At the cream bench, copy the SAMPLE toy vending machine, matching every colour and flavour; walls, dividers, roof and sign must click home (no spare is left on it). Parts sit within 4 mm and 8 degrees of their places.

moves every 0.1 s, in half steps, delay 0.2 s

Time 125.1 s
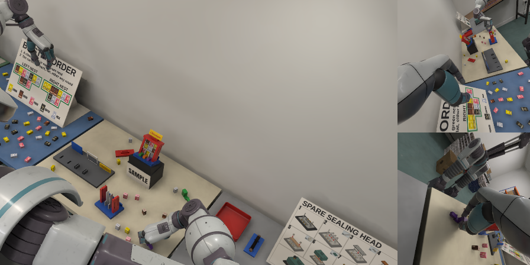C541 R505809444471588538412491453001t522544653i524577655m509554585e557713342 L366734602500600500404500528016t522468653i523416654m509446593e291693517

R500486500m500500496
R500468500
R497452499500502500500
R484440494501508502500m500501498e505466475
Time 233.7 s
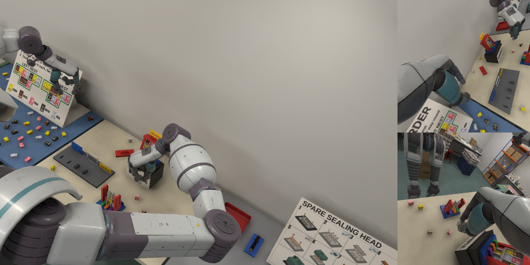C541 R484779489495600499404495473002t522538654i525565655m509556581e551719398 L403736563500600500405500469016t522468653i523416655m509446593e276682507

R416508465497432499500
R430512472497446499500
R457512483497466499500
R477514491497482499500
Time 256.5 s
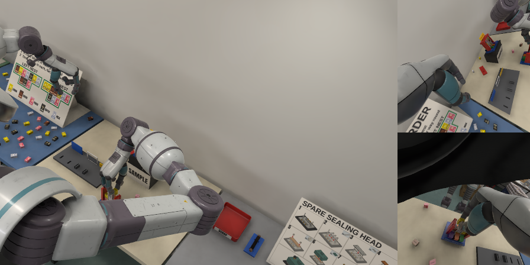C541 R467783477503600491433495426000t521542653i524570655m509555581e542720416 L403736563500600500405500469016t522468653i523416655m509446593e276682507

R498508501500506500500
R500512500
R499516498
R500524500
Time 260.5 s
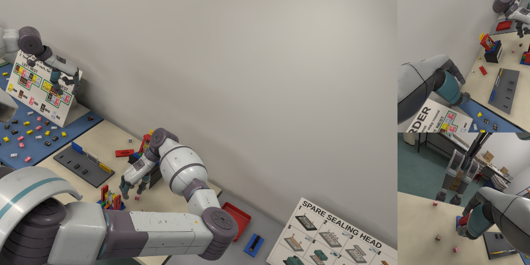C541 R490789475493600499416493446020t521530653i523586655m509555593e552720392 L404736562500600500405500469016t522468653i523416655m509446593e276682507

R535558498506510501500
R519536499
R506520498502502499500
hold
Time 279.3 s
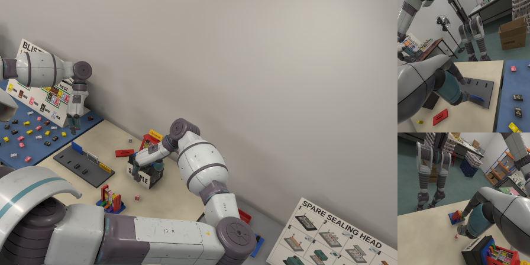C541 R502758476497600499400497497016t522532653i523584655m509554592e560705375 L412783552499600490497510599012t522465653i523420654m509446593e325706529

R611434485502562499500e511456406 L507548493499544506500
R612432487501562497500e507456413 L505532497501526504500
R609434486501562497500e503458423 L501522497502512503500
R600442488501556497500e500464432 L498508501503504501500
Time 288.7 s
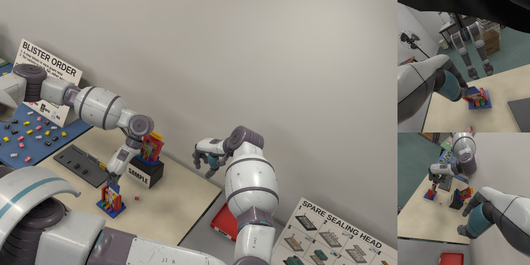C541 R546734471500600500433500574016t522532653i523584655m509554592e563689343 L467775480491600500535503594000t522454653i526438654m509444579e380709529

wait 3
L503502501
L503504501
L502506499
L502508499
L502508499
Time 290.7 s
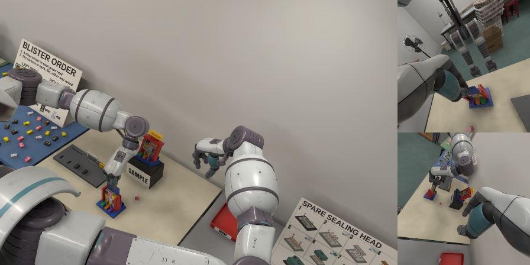C541 R546734471500600500433500574016t522532653i523584655m509554592e563689343 L467781481498600495535506593000t522455653i526438654m509444579e375714529

L500512500
L500512500
L500512500
L500510500
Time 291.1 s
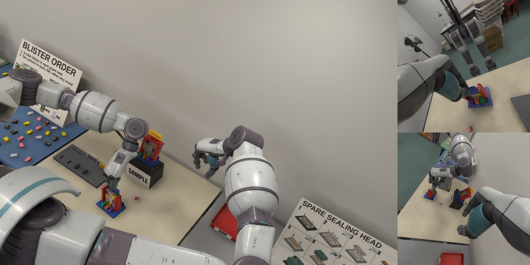C541 R546734471500600500433500574016t522532653i523584655m509554592e563689343 L467783481498600495535506593000t522455653i526438654m509444579e375714528

L500510500
L500510500
L500512500
L502510499
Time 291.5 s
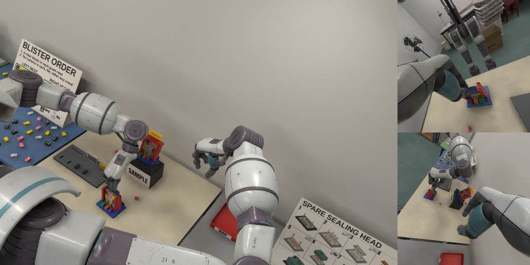C541 R546734471500600500433500574016t522532653i523584655m509554592e563689343 L467786481498600495535506593000t522455653i526438654m509444579e375715528

L502508499
L500506500
hold
hold
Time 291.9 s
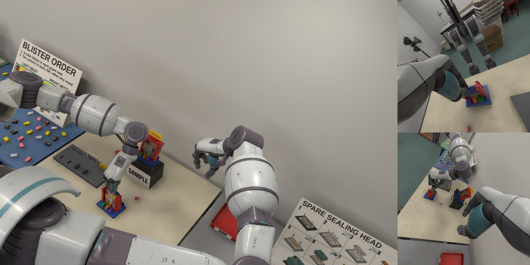C541 R546734471500600500433500574016t522532653i523584655m509554592e563689343 L467788481498600495535506593000t522455653i526438654m509444579e376716528

hold
Lt503487496i500505498
Lt501498500i500501500
Lt500501500i500499500
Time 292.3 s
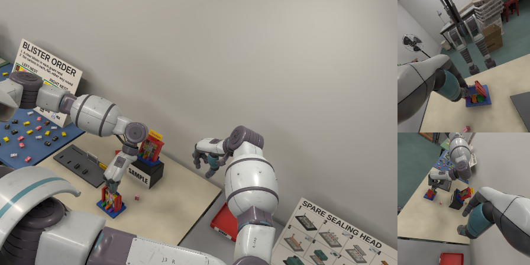C541 R546734471500600500433500574016t522532653i523584655m509554592e563689343 L467788481498600495535506593000t522455653i526438654m509444579e376716528

hold
Lt500500499i500499500
Lt501500499i500497501
Lt501502500i499493502
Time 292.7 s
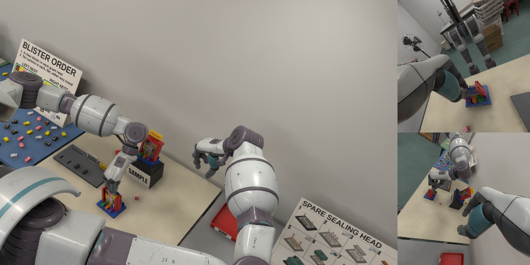C541 R546734471500600500433500574016t522532653i523584655m509554592e563689343 L467788481498600495535506593000t522458654i526438654m509444579e376716528

Lt500506500i498486501m500501506
Lt500510500i497481500m500502509
Lt499510500m500502509
Lt500506500i499492500m500500503
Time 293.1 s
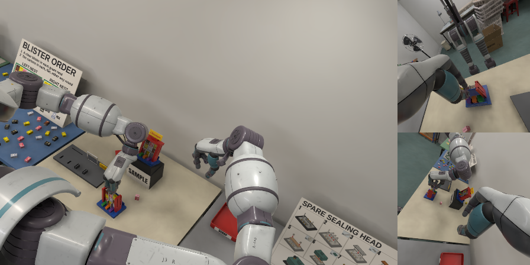C541 R546734471500600500433500574016t522532653i523584655m509554592e563689343 L467788481498600495535506593007t522463653i525426655m509446584e376716528

Lt499501500i499499500m500500503
Lt500498500m500500503
L500498500t500497500m500500503
L500494500t500497500m500500503
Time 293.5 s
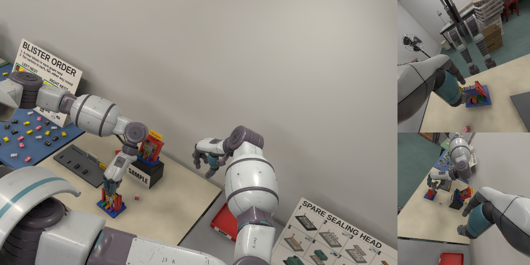C541 R546734471500600500433500574016t522532653i523584655m509554592e563689343 L467788481498600495535506593015t521468653i523419655m509446590e376716528

L500482500m500499502
L496468505
L489460520e485474510
L476468540498500501500e473472514
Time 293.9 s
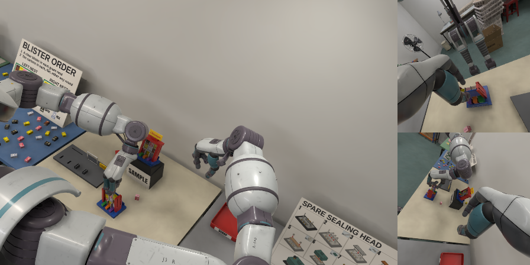C541 R546734471500600500433500574016t522532653i523584655m509554592e563689343 L466784481498600495535506593013t521465653i523419655m509446592e375715528

L461486567e457480512
L448508591497498502500e445492511
L441520605497498502500e441494509
L437528610497498502500e446496505
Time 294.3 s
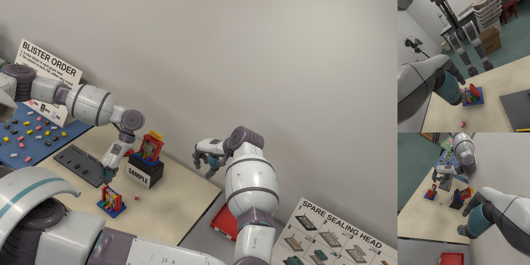C541 R546734471500600500433500574016t522532653i523584655m509554592e563689343 L459781494498600494535507593013t521465653i523419655m509446593e366711531

L435532611498498504500e451498502
L437532610499498503500e458498502
L439534609499498503500e467498501
L443532601e476498500
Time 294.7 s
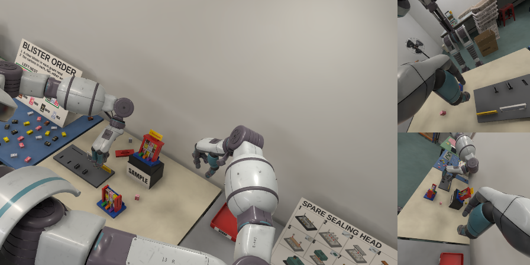C541 R546734471500600500433500574016t522532653i523584655m509554592e563689343 L445787518496600491533510594013t521465653i523419655m509446593e355710532

L454530585501500502500e486500500
L467530559501500502500e494504499
L484524533
L496512515
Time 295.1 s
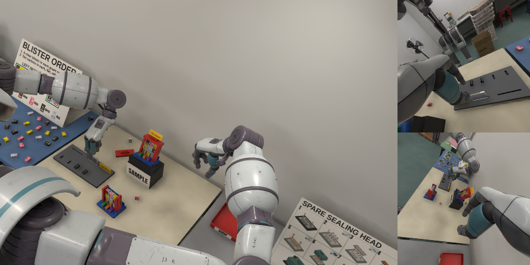C541 R546734471500600500433500574016t522532653i523584655m509554592e563689343 L434794535496599489532512594013t521465653i523419655m509446593e351711531

L499506503
hold
hold
hold
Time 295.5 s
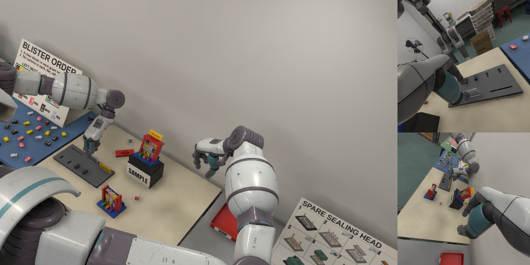C541 R546734471500600500433500574016t522532653i523584655m509554592e563689343 L434796537495599490532511594013t521465653i523419655m509446593e352711531

hold
L501504502498500501500t500499500i500502500
L501506502497498502500t500496500i501506500
L501514502t500495500i501506500
L501518502498500501500t500495500i501507500
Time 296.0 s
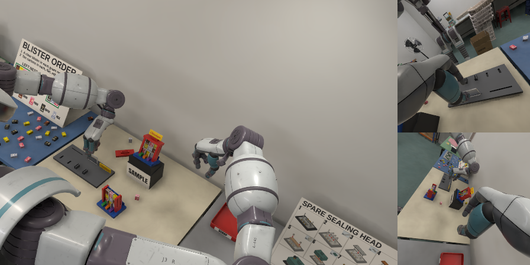C541 R546734471500600500433500574016t522532653i523584655m509554592e563689343 L434796537495599489532512594012t521465653i523420655m509446593e352712531

L501520502498500501500t500495500i501506500
L501516502t500496500i501506500
L500510500t500495500i501506500
Lt500495500i501506500
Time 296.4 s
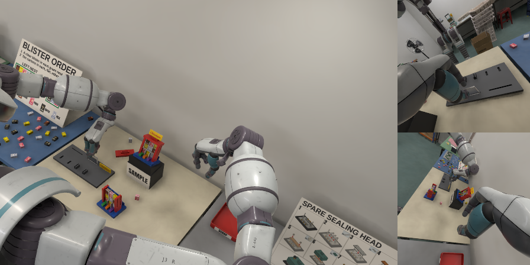C541 R546734471500600500433500574016t522532653i523584655m509554592e563689343 L434800538494599488531514594001t522459653i524428655m509445593e354714530

Lt499495500
Lt500495500i500503499
Lt500497499i500505499
Lt501491496i501512496m500500497
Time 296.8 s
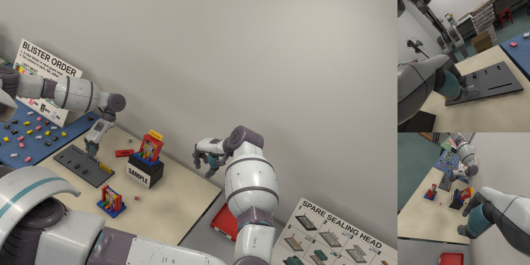C541 R546734471500600500433500574016t522532653i523584655m509554592e563689343 L434800537494599488531513594000t521454654i525433656m509445593e354714530

Lt502485494i503518493m500501496
Lt502483494i503519493
Li503517493m500500496
L500494500m500500496
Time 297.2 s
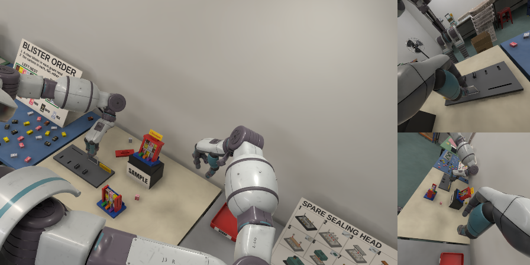C541 R546734471500600500433500574016t522532653i523584655m509554592e563689343 L434800538494599488531513594000t521453653i525436655m509446590e354714530

L500486500m500500496
L500466500t502483494m500500496
L501446497e490472510
L509428484m500500496e491464511
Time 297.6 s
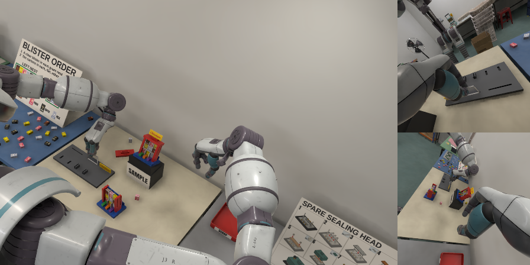C541 R546734471500600500433500574016t522532653i523584655m509554592e563689343 L434798538494599488531513594000t521453653i525436655m509446585e353713531

L517422464501502502500e494468509
L531426438502504503500m500499497e504474507
L542434416e518480505
L552444402501504504500e531486503
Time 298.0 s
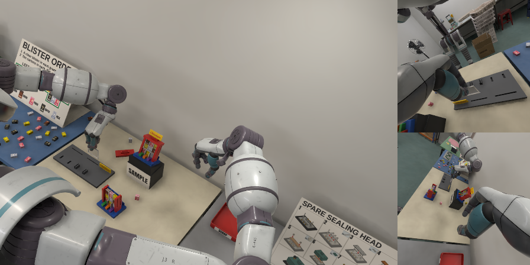C541 R546734471500600500433500574016t522532653i523584655m509554592e563689343 L436783533494599489532512594000t521453653i525436655m509446580e352706533

L555450395501504504500e543490502
L557464389502504503500e553498500
L559478387502504503500e562504495
L560496385502504503500e571514491
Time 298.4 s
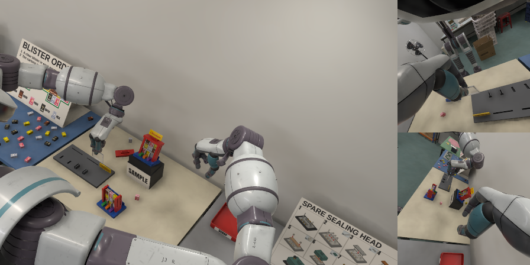C541 R546734471500600500433500574016t522532653i523584655m509554592e563689343 L447772512490599492535511593000t521453653i525436655m509445579e360703533

L558510386502504503500e576518487
L551520398501504504500e572524485
L543520418501502502500e561520483
L529520447
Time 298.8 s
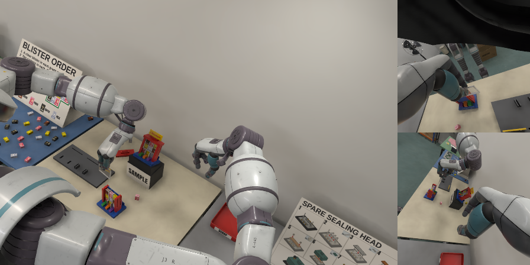C541 R546734471500600500433500574016t522532653i523584655m509554592e563689343 L459771488487599495537509592000t521453653i525436655m509445579e376706531

L516516470500500500500
L504512488
L501506497
L501502502499500498500
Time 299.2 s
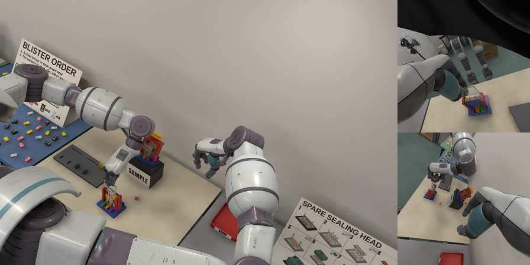C541 R546734471500600500433500574016t522532653i523584655m509554592e563689343 L465775478486599496538509592000t521453653i525436655m509445579e382709529

hold
hold
hold
hold
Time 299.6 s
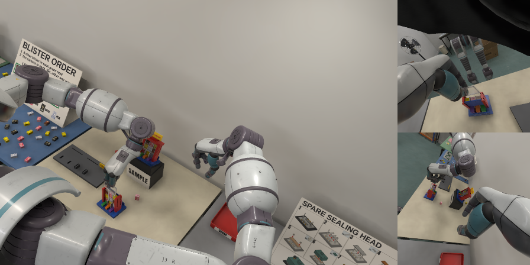C541 R546734471500600500433500574016t522532653i523584655m509554592e563689343 L465775478486599496538509592000t521453653i525436655m509445579e382709529

hold
L499502498
L499502498499498498500
L501504497
L502506499
L502508499
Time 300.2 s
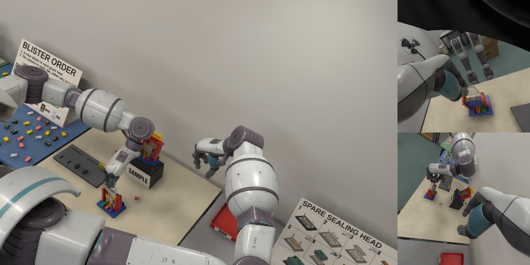C541 R546734471500600500433500574016t522532653i523584655m509554592e563689343 L465776478487599495537509592000t521453653i525436655m509445579e381710529

L500506500
L500506500499500498500
L500506500498500497500
L497506502496500493500
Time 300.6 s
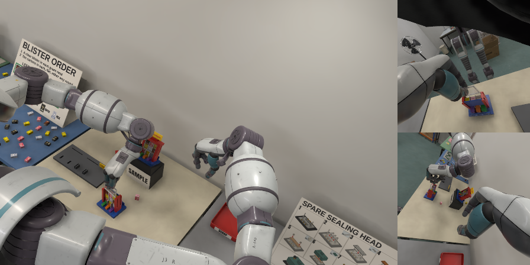C541 R546734471500600500433500574016t522532653i523584655m509554592e563689343 L465777477487599495537510592000t521453653i525436655m509445579e381711528

L495506503494500492500t503483494i503516494m500499499
L493508504494500492500
L495510503496500493500
L497512502497500495500
